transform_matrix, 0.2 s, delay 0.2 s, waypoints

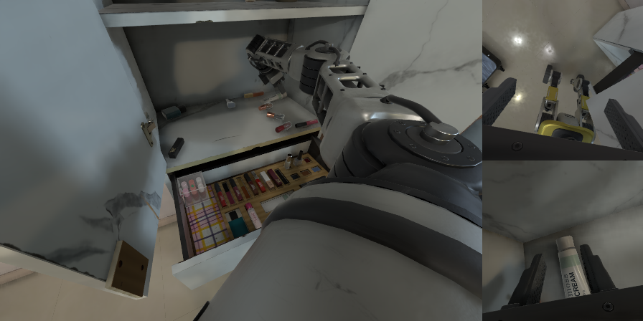R 437 -732 1026, -16 -64 -75, -86 46 -21, 43. L 385 165 1270, 0 -2 -100, 9 -100 2, 110. Base. Head -50 45. Camera 92 -62 1314, 45 -54 -71, -77 -64 0
right matrix: -0.477 -0.865 -0.159 0.437 -0.614 0.457 -0.643 -0.732 0.629 -0.209 -0.749 1.026; gripper: 0.043
left matrix: 0.996 0.086 -0.001 0.385 0.086 -0.996 -0.019 0.165 -0.003 0.019 -1.000 1.270; gripper: 0.110
base: 0.000 0.000 0.000
head: -0.874 0.785

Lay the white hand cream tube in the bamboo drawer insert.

right matrix: -0.470 -0.869 -0.157 0.439 -0.621 0.451 -0.641 -0.734 0.628 -0.204 -0.751 1.005
left matrix: 0.997 0.081 0.003 0.385 0.082 -0.997 -0.010 0.165 0.002 0.010 -1.000 1.270
head: -0.872 0.785
